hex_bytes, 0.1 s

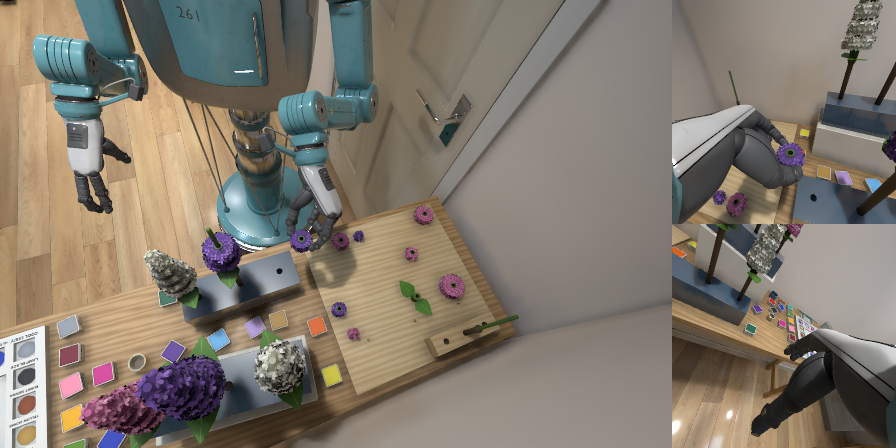R -387 589 363, 0 100 0, -7 0 -100, 96, tips 15 -12 123, 21 106 124, 4 106 125. L -7 562 246, -37 77 -52, -82 0 57, 21, tips 15 -21 124, 15 -70 125, 6 -44 64. Base. Camera 761, 9 89 44, 100 -10 0

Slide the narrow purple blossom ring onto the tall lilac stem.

8008008008008008000008008008008008008008008008008F682C78F77E80289FF0B800800800800800800800800800800800800
